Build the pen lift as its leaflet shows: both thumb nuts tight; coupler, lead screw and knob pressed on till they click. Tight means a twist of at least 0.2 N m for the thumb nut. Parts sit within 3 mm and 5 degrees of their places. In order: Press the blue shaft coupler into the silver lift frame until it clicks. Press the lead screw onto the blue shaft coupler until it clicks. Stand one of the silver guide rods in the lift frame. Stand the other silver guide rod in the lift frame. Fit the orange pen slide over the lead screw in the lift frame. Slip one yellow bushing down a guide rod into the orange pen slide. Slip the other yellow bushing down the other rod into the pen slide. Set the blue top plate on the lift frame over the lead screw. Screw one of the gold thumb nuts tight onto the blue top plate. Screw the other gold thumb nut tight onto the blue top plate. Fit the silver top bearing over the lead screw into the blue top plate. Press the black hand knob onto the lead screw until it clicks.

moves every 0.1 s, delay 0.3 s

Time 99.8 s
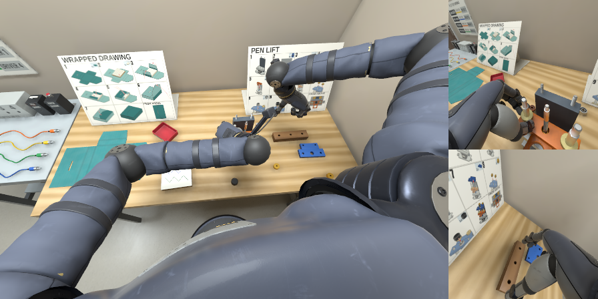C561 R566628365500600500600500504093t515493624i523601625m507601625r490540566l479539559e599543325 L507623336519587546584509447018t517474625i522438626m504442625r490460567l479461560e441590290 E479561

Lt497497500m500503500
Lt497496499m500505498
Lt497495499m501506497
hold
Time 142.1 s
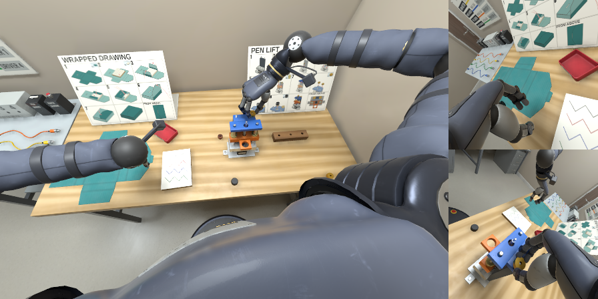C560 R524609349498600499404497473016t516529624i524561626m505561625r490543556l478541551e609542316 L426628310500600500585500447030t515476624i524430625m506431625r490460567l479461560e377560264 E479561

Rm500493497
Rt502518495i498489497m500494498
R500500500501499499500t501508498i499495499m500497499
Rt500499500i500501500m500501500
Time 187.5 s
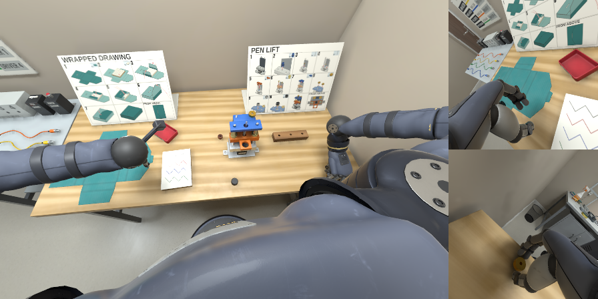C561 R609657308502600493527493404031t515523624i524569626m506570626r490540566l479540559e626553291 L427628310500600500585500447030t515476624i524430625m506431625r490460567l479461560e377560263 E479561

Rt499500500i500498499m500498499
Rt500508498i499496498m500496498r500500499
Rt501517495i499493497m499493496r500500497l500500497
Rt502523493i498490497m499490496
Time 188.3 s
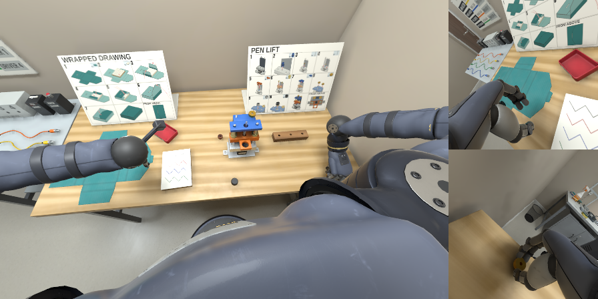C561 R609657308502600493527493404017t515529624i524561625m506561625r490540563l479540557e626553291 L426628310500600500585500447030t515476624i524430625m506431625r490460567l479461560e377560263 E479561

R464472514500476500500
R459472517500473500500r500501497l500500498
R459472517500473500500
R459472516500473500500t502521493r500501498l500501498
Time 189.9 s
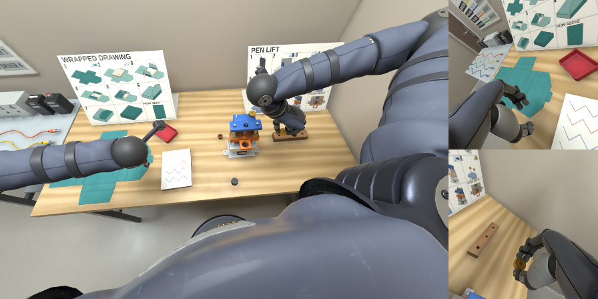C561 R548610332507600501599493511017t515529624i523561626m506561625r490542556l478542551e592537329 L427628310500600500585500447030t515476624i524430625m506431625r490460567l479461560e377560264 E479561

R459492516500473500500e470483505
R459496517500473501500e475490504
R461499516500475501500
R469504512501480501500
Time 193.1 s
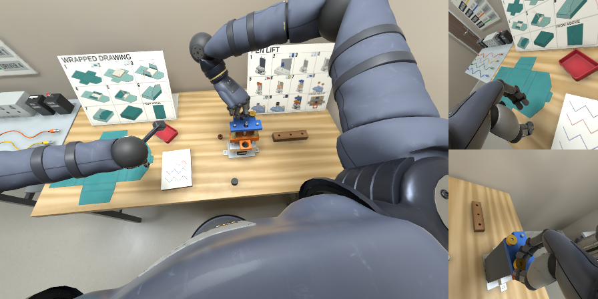C561 R510608347505600498573495431017t515529624i523561625m506561625r490542556l478542551e555534340 L427628310500600500585500447030t515476624i524430625m506431625r490460567l479461560e377560264 E479561

R500501500500556500500
R501500501500556500500t504521493r500501499
R501500501501556501500e550497478
R501500501501556500500
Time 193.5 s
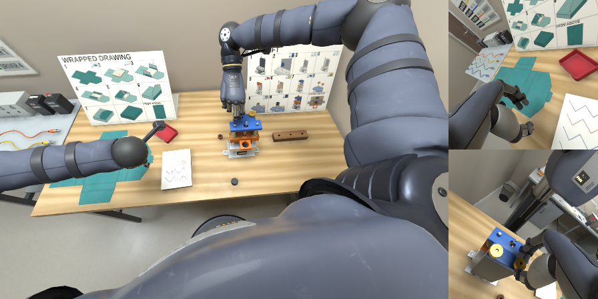C561 R510608348502600495495496400017t514529624i523561625m506561625r490542556l478542551e571537338 L427628310500600500585500447030t515476624i524430625m506431625r490460567l479461560e377560264 E479561

R501500500501554500500
R501500500501548501500
R501500500501542501500e524488479
R501500500501535500500
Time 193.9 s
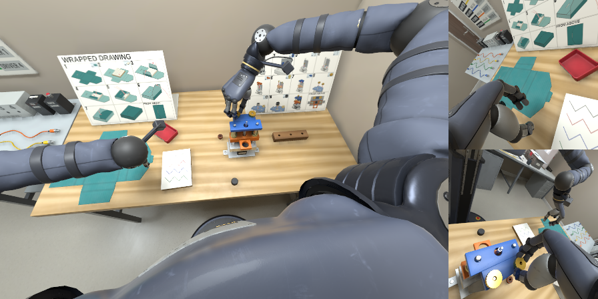C560 R510608348499600496421496439017t516530624i524561626m506561625r490543556l478542551e591536329 L427628310500600500585500447030t515476624i524430625m506431625r490460567l479461560e377560264 E479561

R500500500501520500500
hold
hold
hold
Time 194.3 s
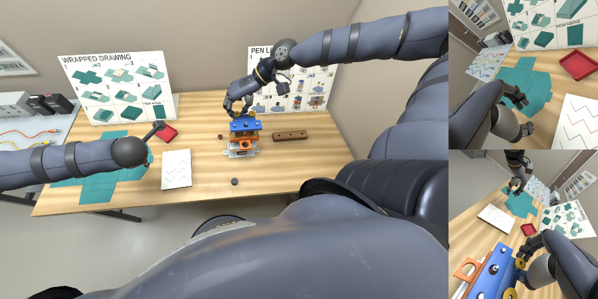C560 R510608348496600498400496500017t516530624i524562626m506561625r490543556l478542551e602531320 L426628310500600500585500447030t515476624i524430625m506431625r490460567l479461560e377560264 E479561

Rt501515495i499491497m500493497
R500500500501499500500t500504499i500497499m500498499
Rt500499500i500501500m500501500e502508500
R501500500500496500500t500498500i499503500m500502500
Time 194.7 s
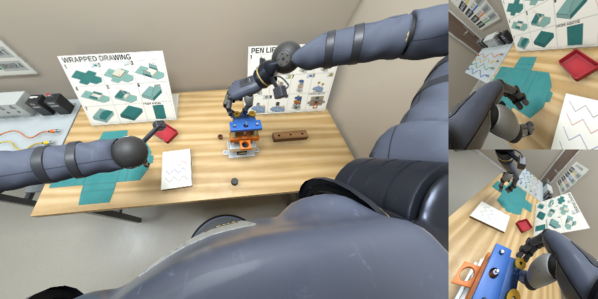C561 R510608348496600498400496506017t516530624i524561626m506561625r490543556l478542551e603530319 L426628310500600500585500447030t515476624i524430625m506431625r490460567l479461560e377560264 E479561

R501501500500484500500t500497500i499504500m500504500e499517505
R500501500500471500500t500496500i500505500m500505500r500500501
R500501500501459500500t499497500i500505500m500506500r500499502l500499501
R499500500501450500500t499499500i500503500r500498506l501498505
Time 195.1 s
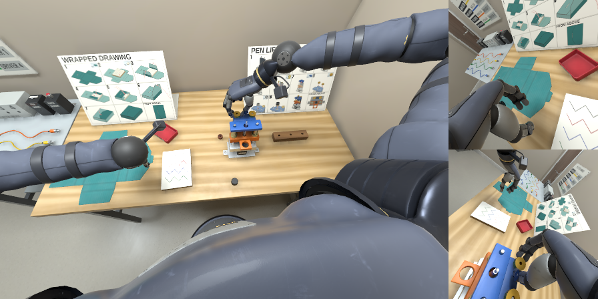C561 R510608348496600499400496502021t516528624i524564626m506563626r490543556l478542551e604533319 L427628310500600500585500447030t515476624i524430625m506431625r490460567l479461560e377560264 E479561

R499499500500447499500m500502500r500499504l501499504
R499499500500447499500r500499506
R499500500501447500500m500499500r500499505l501498503
R500501500501446500500l501498503e452498519
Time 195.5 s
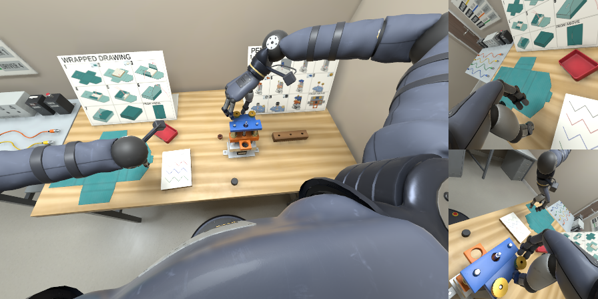C561 R510608348497600498416496446030t516524624i523569626m506569626r490542558l478540553e595539327 L426628310500600500585500447030t515476624i524430625m506431625r490460567l479461560e377560264 E479561

R500500499500446499500
R500500500501447499500r500500501l500500501e455491511
R500500500501447499500l500501501
R500499500501446499500
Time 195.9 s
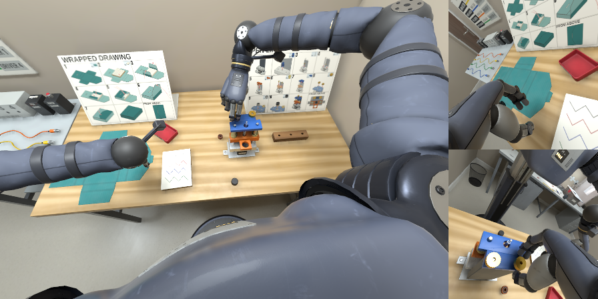C561 R510608348498600497472497404030t515524624i523569626m506569626r490540564l479539557e576540336 L427628310500600500585500447030t515476624i524430625m506431625r490460567l479461560e377560264 E479561

R500500500501446499500l500501501
R500500501502447499500e478483499
R500500501501447499500e484474496
R500499500501447500500
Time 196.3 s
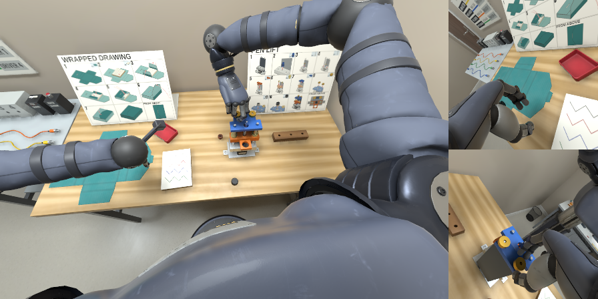C561 R511608347501600497551497414030t515524624i523569626m506569626r490540566l479539559e560537340 L427628310500600500585500447030t515476624i524430625m506431625r490460567l479461560e377560264 E479561

R500499500501447500500
R501500500500447500500e509487496
R501500500500447500500
R501500500501447500500
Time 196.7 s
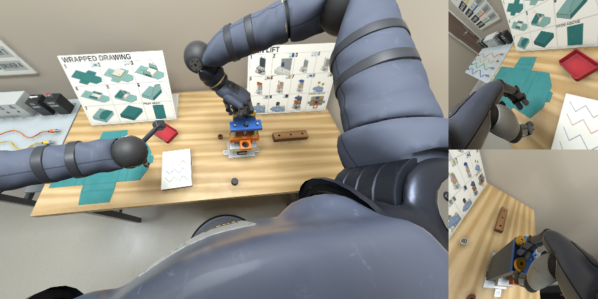C561 R510608348503600499598497479030t515524624i523569626m506569626r490540566l479539559e554529339 L427628310500600500585500447030t515476624i524430625m506431625r490460567l479461560e377560264 E479561

R500500499501447500500
R500500499500447500500
R500500500500447500500e553509488
R501500500500448500500e565526484
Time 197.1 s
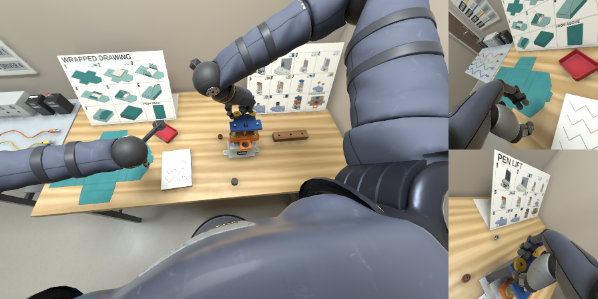C561 R511608348502600502582497558030t515524624i523569626m506569626r490540566l479539559e560524337 L427628310500600500585500447030t515476624i524430625m506431625r490460567l479461560e377560264 E479561

R501500500500448500500
R502499501500448501500
R501499501500452501500
R500500500500457501500
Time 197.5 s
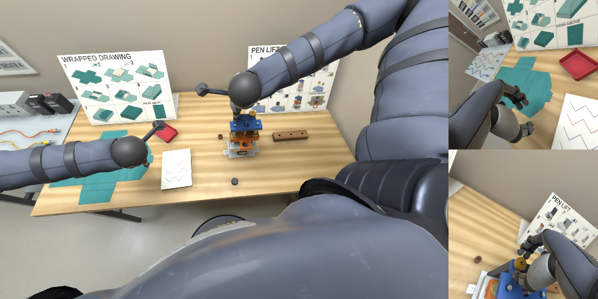C561 R510608348501600502503498600030t515524624i523569626m506569626r490540566l479539559e583528332 L427628310500600500585500447030t515476624i524430625m506431625r490460567l479461560e377560264 E479561

R500500501500467501500
R500499503500484501500
R500500502
hold
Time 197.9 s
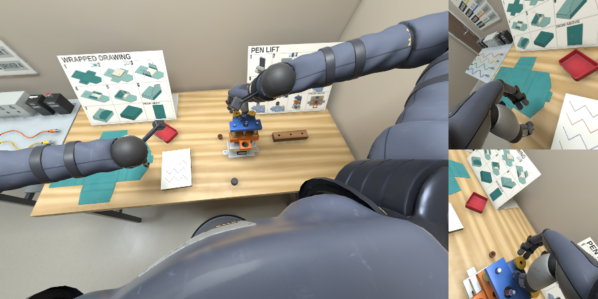C560 R510608347499600502435498576030t515524624i523569626m506569626r490540566l479539559e602532320 L426628310500600501585500447030t515476624i524430625m506431625r490460567l479461560e377560264 E479561

hold
Rt500505500i500494500m500494500
hold
Ri500493499m500494499
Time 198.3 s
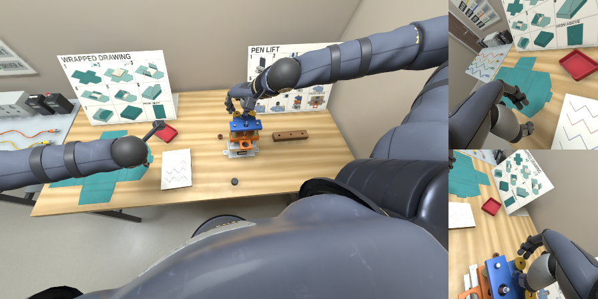C561 R510608348498600502425497566030t515524624i523569626m506569626r490540566l479539559e605533318 L427628310500600500585500447030t515476624i524430625m506431625r490460567l479461560e377560264 E479561

Rt500499500i500493500m500494500
Ri500499500m500494500
Rt500507499i499497499m500498499
Rt501517496i499494497m499496497r500500497l500500498
Rt502521494i499491497m499494496
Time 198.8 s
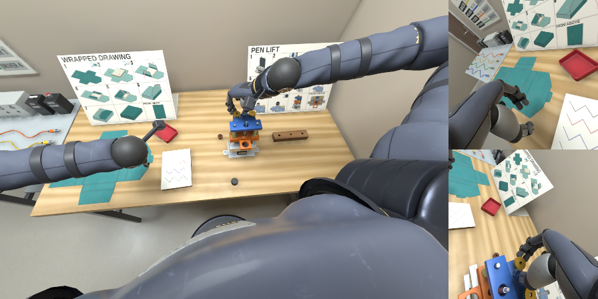C561 R510608348498600502425497566021t515527625i524563626m507562626r490540566l479539559e605533318 L427628310500600500585500447030t515476624i524430625m506431625r490460567l479461560e377560264 E479561

R500500500500507500500t502515496i499493498m500494497l501500497
R500500500500521500500t502515496i499491498m500492497r500500497e497512507
R500500500500534500500l501501498e490521514
R500500500500545501500t502516495i498491497r499500497l500500498
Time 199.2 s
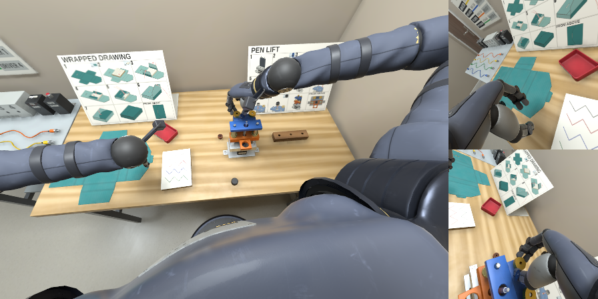C561 R510608348498600502425497566018t515530624i524562625m506562625r491540564l479539558e605533318 L426628310500600500585500447030t515476624i524430625m506431625r490460567l479461560e377560264 E479561

R499500500501552501500t502518494i498490496m499491496r499500497l500500498
R499500500501554500500t502520493i497489496m499490496l500500498
R499500500500554499500t502522493i498489496r500501497l500501498e441496529
R499500501499554499500l500501498e441493522
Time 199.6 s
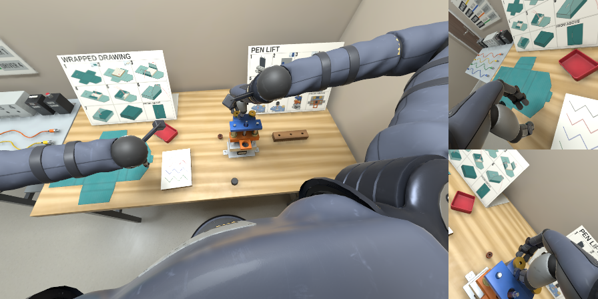C561 R510608348498600502464497593017t515530624i525562626m506561625r490540561l479540555e598538325 L426628310500600500585500447030t515476624i524430625m506431625r490460567l479461560e377560264 E479561

R499500500500554499500e444484515
R499500500500554499500e450476508
R500500501500554500500t504522493r500501499l500501499e458480503
R500500501500554500500
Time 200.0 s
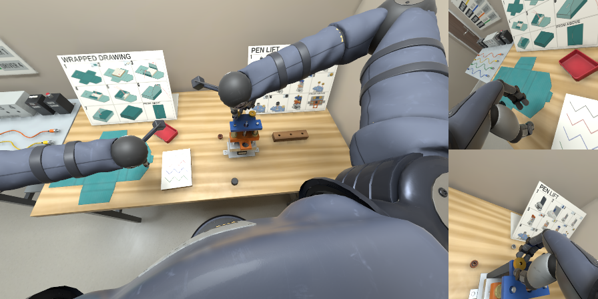C561 R511608348500600503545497589017t514529624i524561625m505561625r490541557l478541552e575537337 L427628310500600500585500447030t515476624i524430625m506431625r490460567l479461560e377560264 E479561

R500500501499554500500
R500500501499554500500r500502499
R500500501499554500500
R500500501500554500500
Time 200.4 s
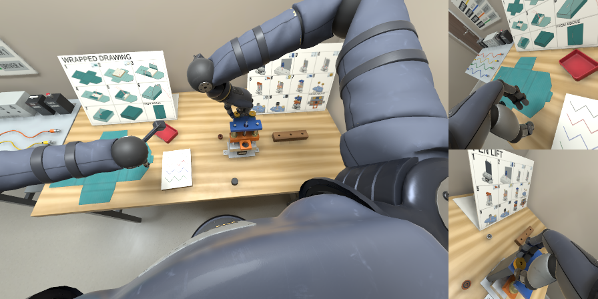C560 R511609348502600503593497538017t514530624i524561625m505561625r490541556l478541551e557532339 L427628310500600500585500447030t515476624i524430625m506431625r490460567l479461560e378560264 E479561

R501500501500554501500
R501500501500554501500
R501500501500554501500
R501500501500554501500e532501494
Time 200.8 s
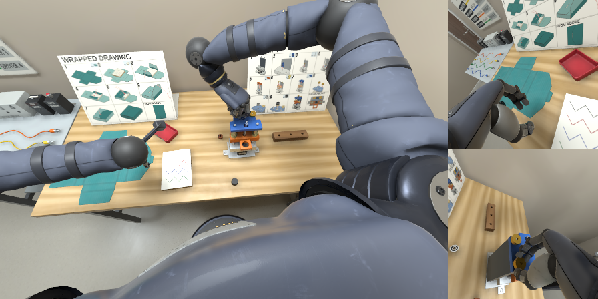C561 R510609347504600499586496449017t514530624i524562625m505561625r490543555l478542551e556538340 L427628310500600500585500447030t515476624i524430625m506431625r490460567l479461560e377560264 E479561

R501499501500554501500
R501499501500555501500
R501500500500555501500t505521492i497489496m500490495
R501500500500554501500
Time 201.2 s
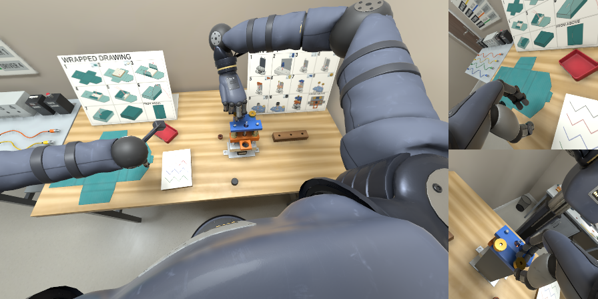C561 R510608347502600497522497402017t514530624i524561625m505561625r490543555l478542551e567540339 L427628310500600500585500447030t515476624i524430625m506431625r490460567l479461560e377560263 E479561

R501499500501554501500
R501499501501555501500e545495473
R501499500501552502500
R501499500501545502500
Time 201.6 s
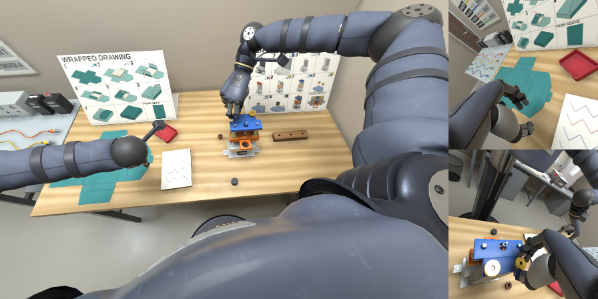C561 R510608347500600497443497418017t515530624i523562625m505561625r490543555l478542551e586541333 L427628310500600500585500447030t515476624i524430625m506431625r490460567l479461560e377560263 E479561

R501499500500540501500t502521493m500491496
R500499500500529501500e511489488
R500499500501513501500
hold
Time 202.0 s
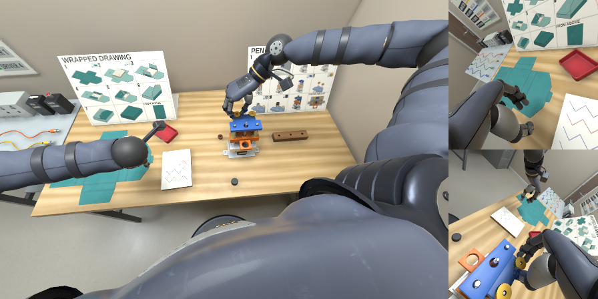C561 R510609348498600499402498480017t516530624i523562625m505561625r490543555l478542551e602539322 L426628310500600500585500447030t515476624i524430625m506431625r490460567l479461560e377560264 E479561

R500499500
hold
hold
Rt501520493i499487496
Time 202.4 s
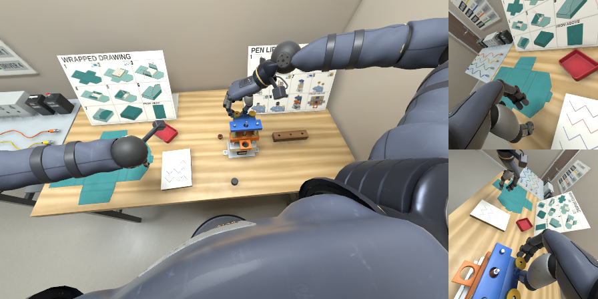C561 R510609348497600499400497506017t516530624i523563625m505561625r490543555l478542551e605536319 L427628310500600500585500447030t515476624i524430625m506431625r490460567l479461560e377560263 E479561

R500498500
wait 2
Rt500515496i498491497m500493497
R500498499500499500500t500504499i499498499m500498499
Rt500499500i500501500m500501500
R500499500500497500500t500498500i500502500m500502500
R500499500500484500500t500497500i500503500m500503500
R500500500500470500500t500496500i500504500m500504500
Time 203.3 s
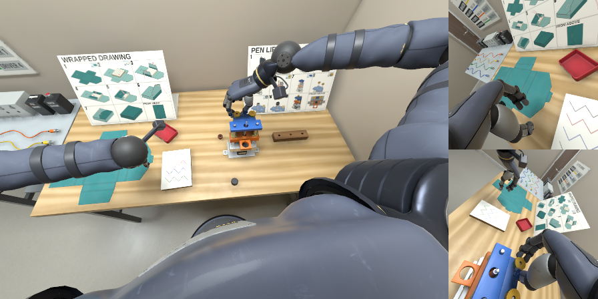C561 R510608348497600499400497505018t516529624i524562625m505561625r490543555l478542551e605536319 L427628310500600500585500447030t515476624i524430625m506431625r490460567l479461560e377560263 E479561

R500501500500459500500t500498500
R499500500500451500500i500503500m500503500r500499501l500500501
R499500500500447500500m500502500r500498504l500498504
R499500500500446500500m501502500l500499503
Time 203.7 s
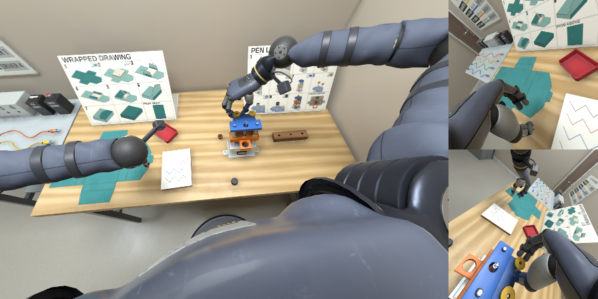C560 R510608348497600499402497481025t516526624i524566626m505565625r490543555l478542551e602538322 L426628310500600501585500447030t515476624i524430625m506431625r490460567l479461560e377560264 E479561

R499500500499446500500t499500500r500498506l501498505e452499523
R500500500500446499500r500499504l501500503
R500501500501447499500l500500503
R500501500501447499500r500500502l500500502
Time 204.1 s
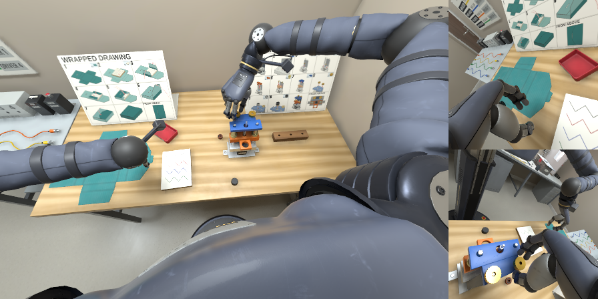C561 R510608348498600497444497417029t516525624i524569626m506568625r490541559l478540554e586541332 L427628310500600500585500447030t515476624i524430625m506431625r490460567l479461560e377560264 E479561

R500500500501446499500r500500502
R500500500501446499500r500500502e467489504
R500500500501447499500r500500502l501500501e470479501
R500500500502447499500e475473498
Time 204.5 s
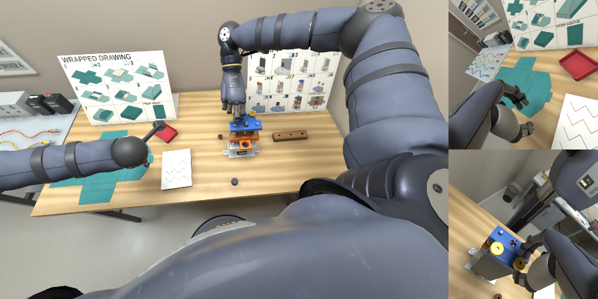C561 R510608347500600497522497403029t515525624i524569626m506569625r490540563l478540558e567541339 L427628310500600500585500447030t515476624i524430625m506431625r490460567l479461560e377560264 E479561

R501499500501447499500e483474496
R501499500501447499500
R501500500501447500500
R501500500500447500500e509487496
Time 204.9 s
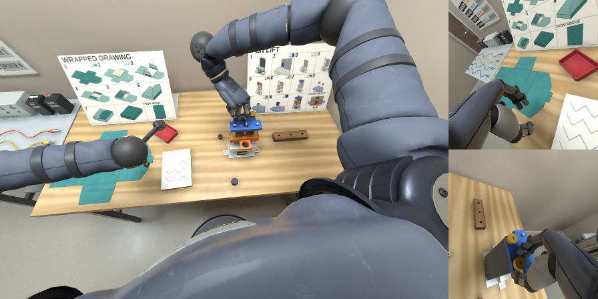C561 R510608347502600499587497450029t515525624i524569626m506569625r490540566l479539559e555533340 L427628310500600500585500447030t515476624i524430625m506431625r490460567l479461560e377560264 E479561

R501500500500447500500
R500500500500447500500
R500500500500447500500
R500499500500447500500e542499491
